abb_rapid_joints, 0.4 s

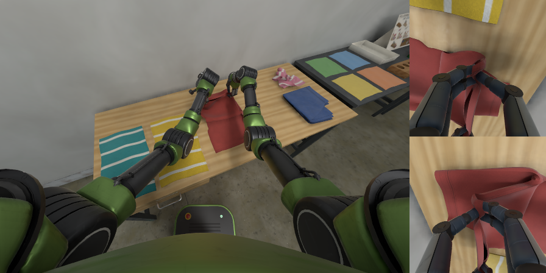R joints -1 49 57 22 -58 152, 837 -166 913, 19 8 -98, -89 -42 -21, 0, tips 0 -5 141, 12 8 145, -12 9 145. L joints -22 49 59 -32 -77 -133, 761 15 912, 7 3 -100, 89 44 7, 0, tips 0 5 141, 12 -8 145, -12 -8 145. Torso joints 538. Base. Head 0 57. Camera 106 -1 1530, 54 0 -84, 0 -100 0
T_ROB_R: MoveAbsJ [-0.8,49.0,56.9,21.9,-58.2,152.0], vmax, fine, tool0;
T_ROB_R: g_MoveTo 0.0;
T_ROB_R: Set_thumb [0.0,-4.6,141.1];
T_ROB_R: Set_index [11.5,7.6,144.8];
T_ROB_R: Set_middle [-11.5,9.4,144.5];
T_ROB_L: MoveAbsJ [-22.1,49.2,58.6,-32.2,-76.9,-133.0], vmax, fine, tool0;
T_ROB_L: g_MoveTo 0.0;
T_ROB_L: Set_thumb [0.0,4.9,141.4];
T_ROB_L: Set_index [11.5,-8.2,144.8];
T_ROB_L: Set_middle [-11.5,-7.8,144.8];
Set_torso [537.9];
Set_base [0.0,0.0,0.0];
Set_head [0.0,57.4];

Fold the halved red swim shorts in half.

T_ROB_R: MoveAbsJ [-1.0,49.4,47.3,27.8,-45.4,145.1], vmax, fine, tool0;
T_ROB_R: Set_thumb [0.0,8.6,134.0];
T_ROB_R: Set_index [11.5,-5.9,138.6];
T_ROB_R: Set_middle [-11.5,-2.1,139.4];
T_ROB_L: MoveAbsJ [-20.9,51.0,48.0,-34.4,-68.0,-128.5], vmax, fine, tool0;
T_ROB_L: Set_thumb [0.0,-9.2,133.8];
T_ROB_L: Set_index [11.5,4.9,138.3];
T_ROB_L: Set_middle [-11.5,4.9,138.6];
Set_base [-0.1,0.0,0.0];
